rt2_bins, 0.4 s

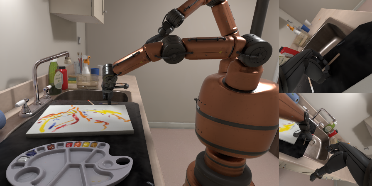R 470 88 280, 0 0 -100, 100 0 0, 81, tips 13 -10 103, 18 89 104, 3 90 105, -11 90 102. L 660 189 9, 0 -1 -100, -55 84 -1, 0, tips 15 -29 90, 16 -44 91, 5 -37 55, -8 -34 50. Camera 259 1031 334, 26 -93 -26, -96 -28 6

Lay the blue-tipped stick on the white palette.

0 128 128 128 128 128 128 0 128 128 128 128 128 128 128 128 128 128 128 128 127 130 148 128 128 130 254 128 128 128 129 129 127 128 128 128 128 127 127
